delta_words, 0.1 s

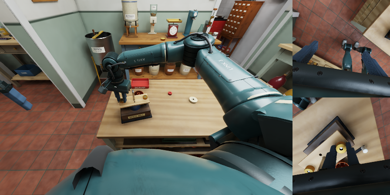R -131 382 357, 0 100 0, -97 0 23, 24. L -421 231 167, 0 100 0, 92 0 39, 110. Base. Head -23 46. Camera 530, 0 72 70, 100 0 0

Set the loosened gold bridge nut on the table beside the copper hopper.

R right 0 ccw 28 tipleft 1 close 24 L right 0 B500500500 E500500
